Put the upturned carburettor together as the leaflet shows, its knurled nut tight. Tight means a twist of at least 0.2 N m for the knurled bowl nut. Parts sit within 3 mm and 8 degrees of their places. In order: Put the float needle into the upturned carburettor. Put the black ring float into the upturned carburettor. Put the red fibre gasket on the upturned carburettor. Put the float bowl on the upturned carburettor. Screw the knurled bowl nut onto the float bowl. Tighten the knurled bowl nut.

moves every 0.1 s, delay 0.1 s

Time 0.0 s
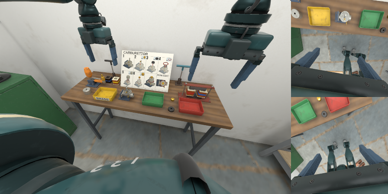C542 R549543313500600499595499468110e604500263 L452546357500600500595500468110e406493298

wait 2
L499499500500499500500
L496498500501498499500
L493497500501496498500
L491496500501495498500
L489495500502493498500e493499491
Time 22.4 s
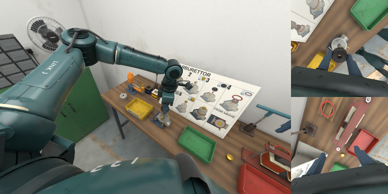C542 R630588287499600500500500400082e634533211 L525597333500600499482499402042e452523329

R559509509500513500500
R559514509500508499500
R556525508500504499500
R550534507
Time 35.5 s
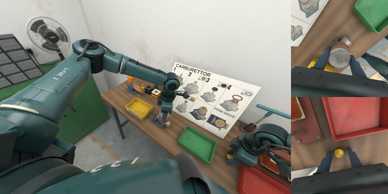C542 R598630287500600500436500423045e633539230 L526611333500600500482500402056e455530330

hold
hold
hold
hold
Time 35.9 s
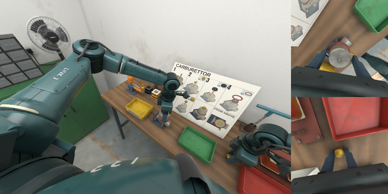C542 R598630287500600500436500423027e633539230 L526611333500600500482500402074e455530330

hold
R500498500 L500498500e501494499
R499487500500497500500 L500487500
R497475502501492500500 L500476499
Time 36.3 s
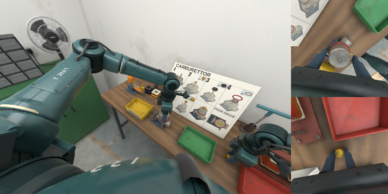C542 R598629287500600500436500423026e633539230 L526611333500600500482500402074e455529329

R488467508500479500500 L497471499
R478464515500467500500 L492471498
R470468520500463500500 L478476493
R465474523500461500500 L463480488
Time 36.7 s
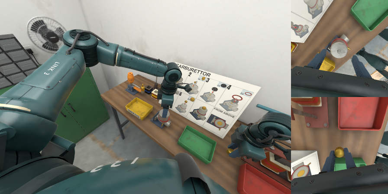C542 R593616290500600500462500407026e633535231 L524599333500600500482500402074e452523329

R462478525500461500500 L453485485e453486493
R462481526500462500500 L449489483e449488489
R461483527500462500500 L446491481
R462484526500462500500 L447492482
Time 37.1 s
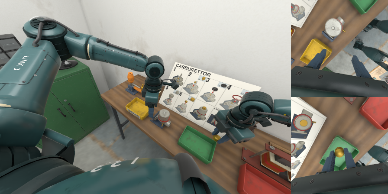C542 R576606301500600500521500402026e627529248 L505592326500600500482500402074e432517325

R461485526500462500500e474490538 L452494484
R461486526501462500500 L459496486
R461486527501461500500 L468497489
R461487526500462500500 L478498493
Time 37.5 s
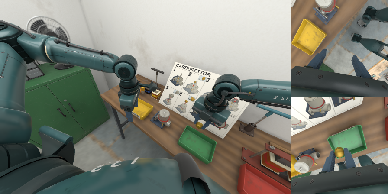C542 R558599312500600500572500431026e615525265 L484588319501600500482500402074e410518317

R460488527500461500500 L489499496
R460489527500461500500
R461490527500462500500 L500500500
R461492526501463500500
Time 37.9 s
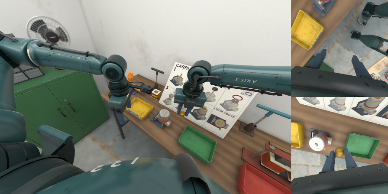C542 R538593325500600499600500491026e596526281 L478588317500600500482500402074e404519313

R465498523501466500500
R472504519501472500500
R484510512501483500500
R495514504500492500500
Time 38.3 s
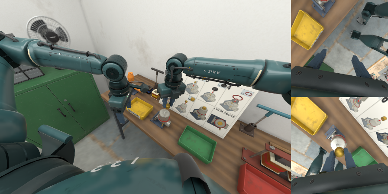C542 R524593334500600500593500537026e583530288 L478588317500600500482500402074e404519313

R500510501
hold
hold
hold
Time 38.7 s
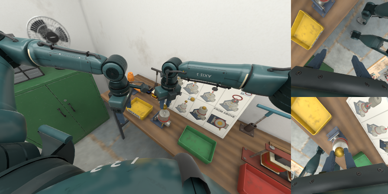C542 R523596335500600500591500541026e583531289 L478588317500600500482500402074e404519313

R502503497
R503507495e505500498
R503509495e505501498
R502509496e503502499
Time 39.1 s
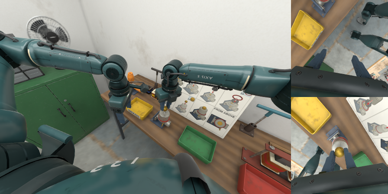C542 R524598333500600500591500540026e584531288 L478588317500600500482500402074e404520313

R501508498
R501507499
R500507500
R500507500
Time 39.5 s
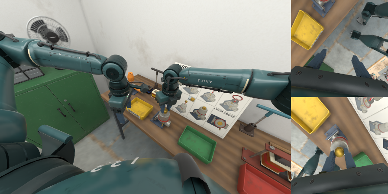C542 R525602332500600500591500540026e585533288 L478588317500600500482500402074e404520313

hold
hold
hold
R500503500500524500500
R500503500500549500500
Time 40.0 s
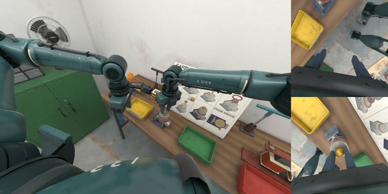C542 R525603333500600500592500540026e584533288 L478588317500600500482500402074e404520314

R500503500500557500500
R500503500500558500500e498494500
R500503500500559500500
R500503500500558501500
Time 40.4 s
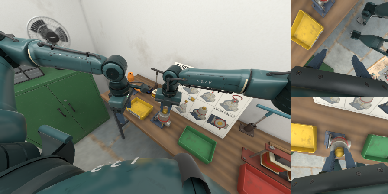C542 R525603333500600500588500453026e584531288 L478588317500600500482500402074e404520314

R500503500500559501500
R500502500500559500500
R500502500500559500500
R500502500500558500500e497493500
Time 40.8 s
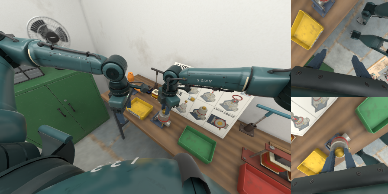C542 R524603333500600500529500404026e583530288 L478588317500600500482500402074e404520314

R500502500500558500500
R500502500500558500500
R500502500500559501500
R500502499500559501500e495492501
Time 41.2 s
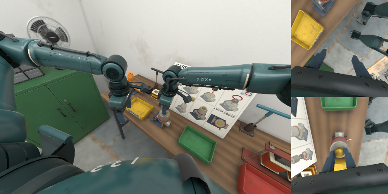C542 R525603333500600500436500423026e582526288 L478588317500600500482500402074e404520313

R499502499500558500500
R499502499499558500500
R499502499499559501500
R499502499500559501500
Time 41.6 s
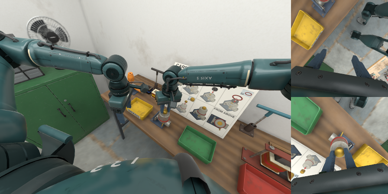C542 R525603333500600500401500490026e581523288 L478588317500600500482500402074e404520313

R499501499500558500500
R499501499499558500500e491489500
R499501499499558501500
R498501499500558501500
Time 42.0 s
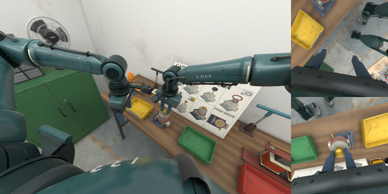C542 R525603333500600500429500571026e578519288 L478588317500600500482500402074e404520313

R498501499500557500500
R498501499500553501500
R498501499500533501500
hold
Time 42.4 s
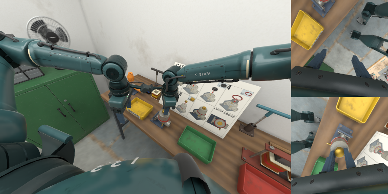C542 R525603333500600501514499599026e575514287 L478588317500600500482500402074e404520313

R498501499499502500500
hold
hold
R498501499500499501512
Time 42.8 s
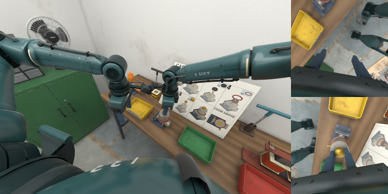C542 R525603333501600500519500598026e575514287 L478588317500600500482500402074e404520313

hold
hold
hold
R501500501500496500500
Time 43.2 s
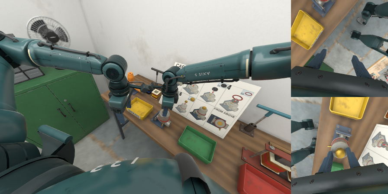C542 R524604332500600500518500598038e575514287 L478588317500600500482500402074e404520313

R500500501500476500500
R500500500500454500500
R501500500500445500500
R501500500500444499500
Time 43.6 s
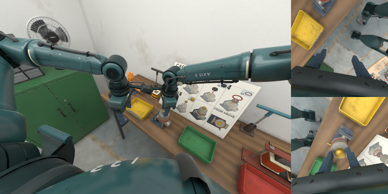C542 R524604332500600500482500598038e577517287 L478588317500600500482500402074e404520313

R500500500501444499500
R500500500501442500500
R500500500500443500500
R500500500500443500500e503507501
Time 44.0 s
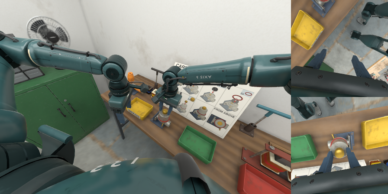C542 R525603332500600500413500550038e580521288 L478588317500600500482500402074e404520313

R500501500500443499500
R500500500500443500500
R500500501500444500500
R500500500500444500500
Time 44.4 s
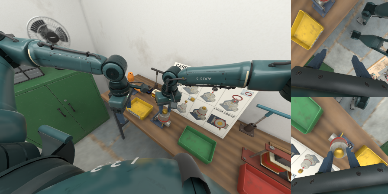C542 R525603332500600500411500455038e582526288 L478588317500600500482500402074e404520313

R500500500500443500500
R500500500500443500500
R501500500501443500500
R500500500500443499500e501504500
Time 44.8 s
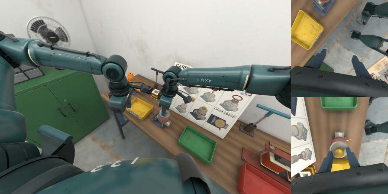C542 R524603333500600500466500406038e583529288 L478588317500600500482500402074e404520313

R500501500500443499500
R499500500500443500500
R501500500500444500500
R500500500500443500500
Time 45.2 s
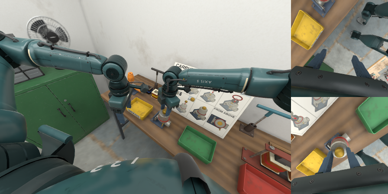C542 R524603332500600500550500414038e584531288 L478588317500600500482500402074e404520313

R499500500500443500500e500502500
R500500500500443499500
R500500500500443499500
R500501500500447500500
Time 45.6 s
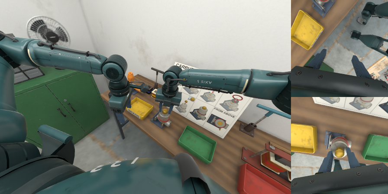C542 R524603332500600500600500494038e584533288 L478588317500600500482500402074e404519313

R500500500500467500500
R500500500
hold
hold
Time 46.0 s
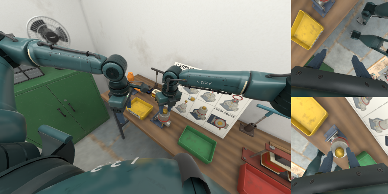C542 R524603333500600500594500534038e585534288 L478588317500600500482500402074e404519313

R500500500500500500482
hold
hold
hold
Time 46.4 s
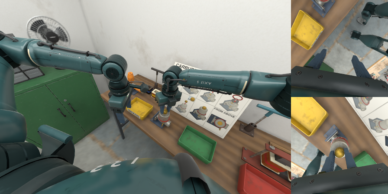C542 R524603333500600500594500534026e585534288 L478588317500600500482500402074e404519313

R500500500500504500500
R500500500500524500500
R500500500500546500500
R500500500500555500500e500494499
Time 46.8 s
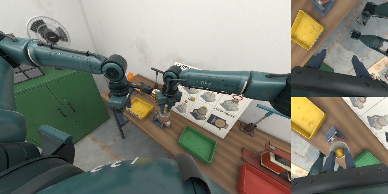C542 R525603333500600500598500518026e585533288 L478588317500600500482500402074e404519313

R500500500500557501500
R500500500500557501500
R500500500500557500500
R500500500500556500500e498494500
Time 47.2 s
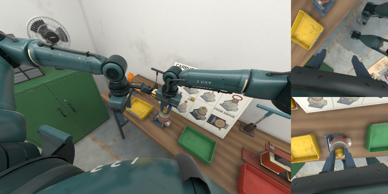C542 R525604333500600500571500429026e584532288 L478588317500600500482500402074e404520313

R500500500500556500500
R500500500500557500500
R500500500500557500500e498491499
R500500500500557501500
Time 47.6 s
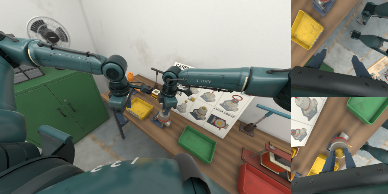C542 R525604333500600500503500400026e583530288 L478588317500600500482500402074e404520313

R500500500500557500500
R500500500500557500500
R499500500500557500500
R499500499500557500500
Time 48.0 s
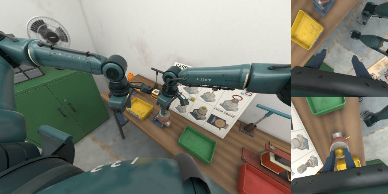C542 R525604333500600500418500442026e582526288 L478588317500600500482500402074e404519313

R499500499500556500500e496490499
R499500499500557500500
R499500499500557500500
R499500499500557501500
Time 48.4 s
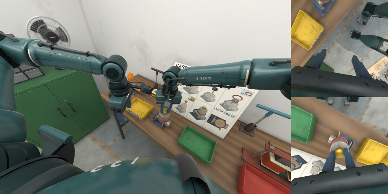C542 R525604333500600500403500525025e580522288 L478588317500600500482500402074e404519313

R499500499500557501500
R499500499500557501500e492489500
R498500499500557501500
R498500499500557501500
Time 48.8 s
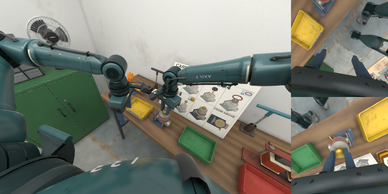C542 R525604333500600500457500590025e577517287 L478588317500600500482500402074e404520313

R498500499499552501500
R498500499499532500500
R498499499500511500500
hold
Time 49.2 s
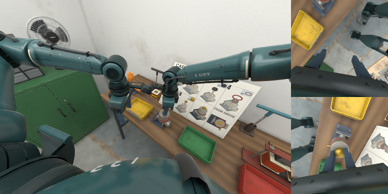C542 R525604333500600500516500599025e575515287 L478588317500600500482500402074e404520313

R498499499500500501500
R498499499500500501513
hold
R500500500500499500500
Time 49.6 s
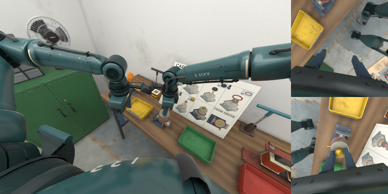C542 R524604332500600500518500598035e575515287 L478588317500600500482500402074e404520313

hold
R501500501500496500500
R500500500500476500500
R500500500500454500500
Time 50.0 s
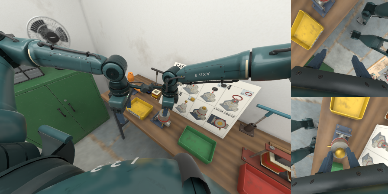C542 R524604332500600500515500599038e575515287 L478588317500600500482500402074e404520313

R501500500500445500500
R501500501500444500500
R500501500500442499500
R500500500501443499500
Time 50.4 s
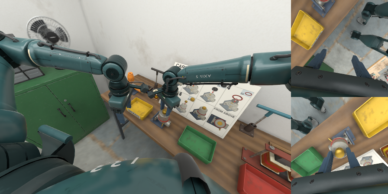C542 R525604332500600499442500581038e579520288 L478588317500600500482500402074e404520313

R500500500501444500500
R500500500500443500500
R500501500500443500500
R500500501500443500500e502504500
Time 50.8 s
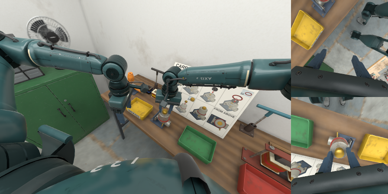C542 R524604332500600500400500508038e581524288 L478588317500600500482500402074e404520313

R500500500500443499500
R500500500500444499500
R500500500500444500500
R500500500500443500500
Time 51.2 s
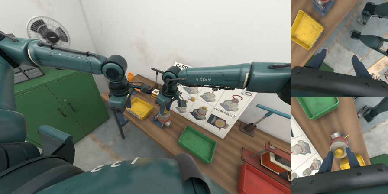C542 R524604333500600500438500422038e582527288 L478588317500600500482500402074e404519313

R500500500500442500500
R500500500500443500500
R501501500500443500500
R500500500500443500500
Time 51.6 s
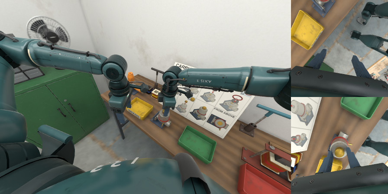C542 R524604332500600500520500402038e584531288 L478588317500600500482500402074e404519313

R500500500500443499500
R500500500500443499500e500501500
R500500500500443500500
R500500500500443500500
